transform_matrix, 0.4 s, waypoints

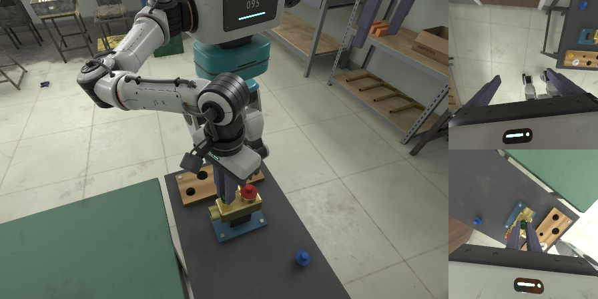R 522 -339 152, 0 0 -100, -97 -23 0, 15. L 461 147 374, 0 0 -100, 0 -100 0, 128. Base. Camera 762 -488 610, -58 35 -74, 54 84 -2
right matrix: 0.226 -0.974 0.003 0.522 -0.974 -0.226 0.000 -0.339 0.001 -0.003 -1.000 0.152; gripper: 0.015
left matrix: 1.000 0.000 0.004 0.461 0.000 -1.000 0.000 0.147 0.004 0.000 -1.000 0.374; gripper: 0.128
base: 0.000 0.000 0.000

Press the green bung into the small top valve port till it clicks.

right matrix: 0.225 -0.974 -0.027 0.519 -0.974 -0.225 -0.004 -0.339 -0.002 0.027 -1.000 0.122; gripper: 0.000
left matrix: 1.000 0.000 0.002 0.462 0.000 -1.000 0.001 0.147 0.002 -0.001 -1.000 0.374
